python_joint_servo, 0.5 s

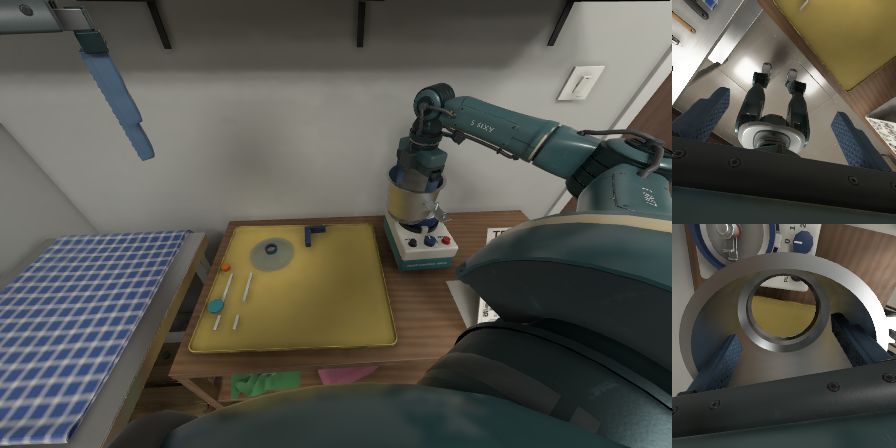R joints 69 81 -63 91 -93 96 -72, 416 -505 1068, 1 0 -100, -99 16 -1, 96. L joints 141 18 -100 91 138 -97 71, 351 33 1337, 0 0 -100, 0 -100 0, 110. Torso joints 487. Base. Head -35 42. Camera 98 -48 1422, 61 -43 -67, -57 -82 0
right.servo_j([1.200, 1.408, -1.101, 1.581, -1.628, 1.668, -1.257])
right.gripper.move(0.096)
left.servo_j([2.463, 0.323, -1.749, 1.584, 2.412, -1.691, 1.238])
left.gripper.move(0.110)
torso.move(0.487)
base.move(0.000, 0.000, 0.000)
head.move(-0.609, 0.733)

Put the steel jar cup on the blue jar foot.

right.servo_j([1.250, 1.344, -1.070, 1.306, -1.691, 1.721, -2.106])
right.gripper.move(0.110)
left.servo_j([2.463, 0.324, -1.749, 1.585, 2.412, -1.692, 1.238])
